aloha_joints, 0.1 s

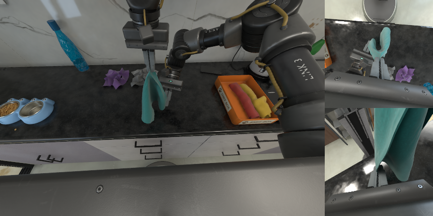R joints 106 8 -123 85 -47 64 18, 434 -38 95, -67 26 -69, 35 94 0, 2. L joints 148 0 -124 102 -42 50 7, 441 18 294, 0 0 -100, 17 99 0, 2. Torso joints 688. Base. Head -3 56. Camera 121 -4 521, 56 -3 -83, -5 -100 0
[2.590, -0.009, -2.158, 1.779, -0.742, 0.879, 0.122, 0.02, 1.849, 0.136, -2.155, 1.483, -0.814, 1.110, 0.308, 0.02, 0.688, 0.000, 0.000, 0.000, -0.054, 0.979]

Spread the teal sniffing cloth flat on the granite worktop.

[2.590, -0.008, -2.158, 1.779, -0.741, 0.879, 0.121, 0.00, 1.850, 0.135, -2.155, 1.483, -0.815, 1.110, 0.308, 0.00, 0.688, 0.000, 0.000, 0.000, -0.054, 0.979]
